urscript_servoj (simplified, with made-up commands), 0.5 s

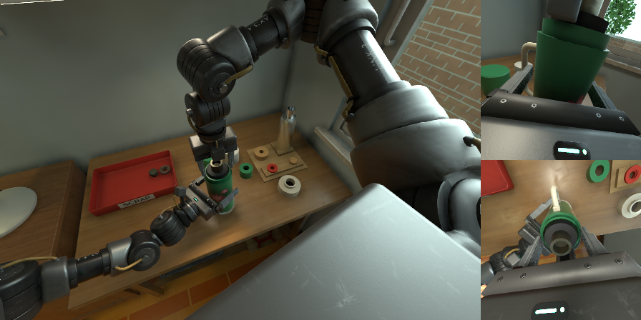R joints 114 24 -114 122 -68 11 15, 446 -171 220, 0 0 -100, -17 -98 0, 72. L joints 56 11 -112 92 30 -4 -124, 449 -184 129, 26 -97 0, -97 -26 0, 102. Torso joints 749. Base. Camera 116 -41 661, 55 -35 -76, -54 -84 0
right: servoj([1.9834, 0.4228, -1.9826, 2.1217, -1.1808, 0.1984, 0.2637])
right: rq_move(88)
left: servoj([0.9786, 0.1836, -1.9543, 1.6066, 0.5290, -0.0647, -2.1692])
left: rq_move(19)
set_torso([0.749])
set_base([0.000, 0.000, 0.0000])

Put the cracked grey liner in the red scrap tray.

right: servoj([2.0053, 0.4256, -1.9694, 2.1269, -1.1897, 0.2247, 0.2691])
right: rq_move(142)
left: servoj([0.9785, 0.1839, -1.9547, 1.6078, 0.5289, -0.0654, -2.1697])
